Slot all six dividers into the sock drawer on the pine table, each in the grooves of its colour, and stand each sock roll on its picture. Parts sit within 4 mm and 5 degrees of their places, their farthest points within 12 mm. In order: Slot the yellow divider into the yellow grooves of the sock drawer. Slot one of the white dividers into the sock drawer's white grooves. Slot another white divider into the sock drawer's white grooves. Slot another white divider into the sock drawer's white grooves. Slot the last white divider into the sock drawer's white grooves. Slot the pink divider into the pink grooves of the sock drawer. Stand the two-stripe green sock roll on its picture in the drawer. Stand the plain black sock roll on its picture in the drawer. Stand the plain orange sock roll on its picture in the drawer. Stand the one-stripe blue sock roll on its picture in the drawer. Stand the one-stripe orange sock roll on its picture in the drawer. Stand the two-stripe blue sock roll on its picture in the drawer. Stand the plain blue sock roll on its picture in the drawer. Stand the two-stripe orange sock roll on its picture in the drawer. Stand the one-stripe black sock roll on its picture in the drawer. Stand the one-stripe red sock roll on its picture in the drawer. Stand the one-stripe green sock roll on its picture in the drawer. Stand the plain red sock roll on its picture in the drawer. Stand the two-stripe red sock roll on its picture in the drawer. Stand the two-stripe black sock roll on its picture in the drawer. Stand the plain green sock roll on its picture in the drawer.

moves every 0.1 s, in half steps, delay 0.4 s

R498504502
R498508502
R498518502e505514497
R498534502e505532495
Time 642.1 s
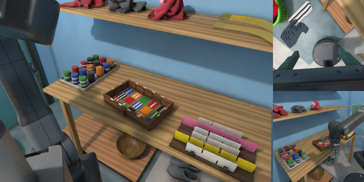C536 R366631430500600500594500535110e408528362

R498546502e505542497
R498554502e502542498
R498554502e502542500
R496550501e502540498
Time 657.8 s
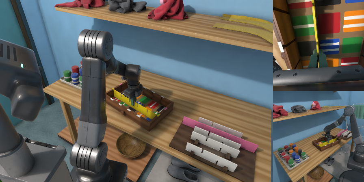C536 R496681461500600500566500575004e462560401

hold
hold
hold
hold
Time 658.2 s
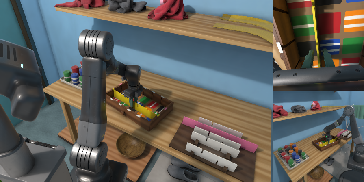C536 R496681461500600500566500575027e462560401

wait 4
R498502500
R498494500
R498480500
R500462498
R504446493
R520442476
R544450453
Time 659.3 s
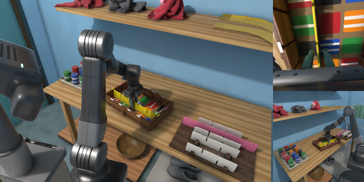C536 R496680461500600500566500575027e462560401

R562466434500498500500
R570480426500496500500
R573490424498496500500
R573498422498496498500
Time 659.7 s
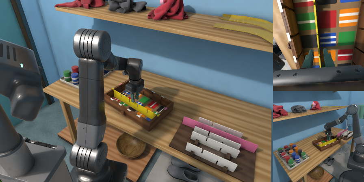C536 R499669457500600500566500575027e461557393

R573502422500494498500
R573500422500494500500
R573502422498494500500
R575502425
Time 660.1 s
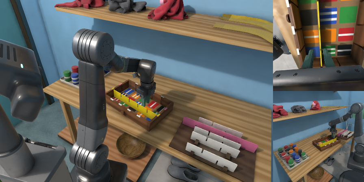C536 R515665441499600500564500576027e464554384

R575502425498496498500
R573502422498494498500
R573502422498494498500
R575502423500494500500
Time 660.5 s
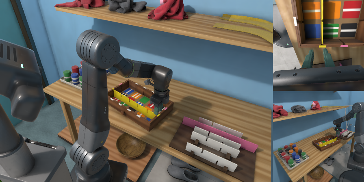C536 R531665424499600501561500579027e468554379

R575502425500494500500
R575502425498496498500
R573502424498496498500
R573502422498494500500
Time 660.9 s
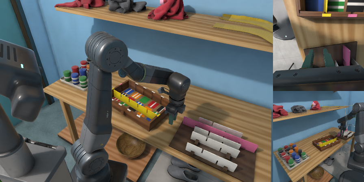C536 R550665405499600501557500582027e477555376

R573504424
R572506426498496498500
R567508431
R555510441500498500500
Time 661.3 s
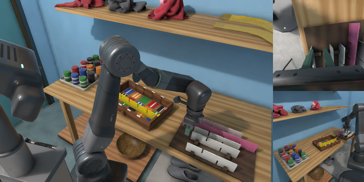C536 R567665389499600500554500584027e487558373

R538512459
R522514476
R510512490
hold
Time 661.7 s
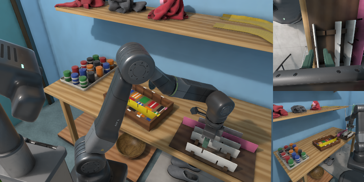C536 R581666374499600500552500585027e498562370

hold
hold
hold
hold
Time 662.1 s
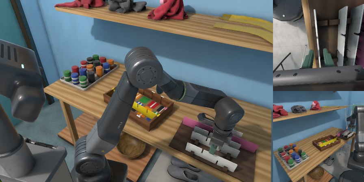C536 R585668370499600500552500585027e502564369

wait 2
R496514501
R496530499
R496540499
R498544500
R498540500
R498532500
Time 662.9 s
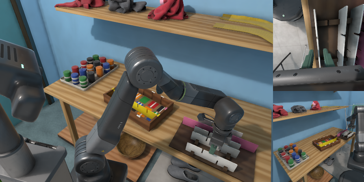C536 R584670371499600500552500585027e503565370

R498518502
hold
hold
R498500500500500498474
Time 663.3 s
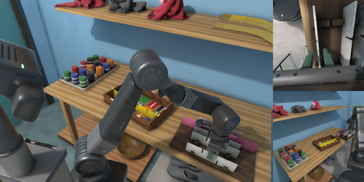C536 R584678370499600500552500585027e506566370

hold
hold
hold
hold
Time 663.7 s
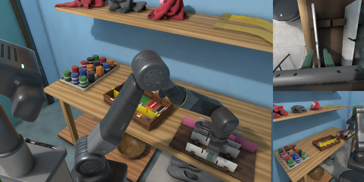C536 R584680371500600500552500585027e507567371

hold
hold
hold
R498486500
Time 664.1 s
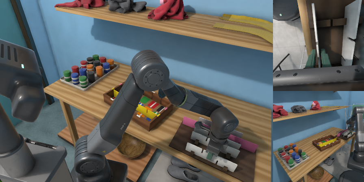C536 R584680370500600500552500585004e507567371

R498466500
R496440501
R493422505
R478424524500502500500
R457438546500506502500
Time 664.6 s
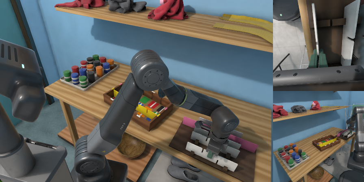C536 R584677370500600500552500585004e505566370

R440456566500514500500
R429474578500522500500
R424488583502530500500
R423496585502538498500
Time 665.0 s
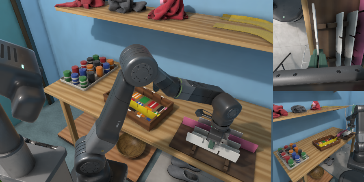C536 R580661375500600500554500584004e495561370

R421500585502542498500
R421500585504544501500
R423500585504544501500
R423502585502544498500
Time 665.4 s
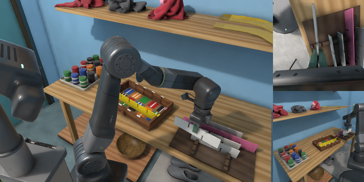C536 R564658393501600500571499570004e482556373

R423502585504546499500
R423502585504546501500
R423500585504544501500
R423502585504544501500
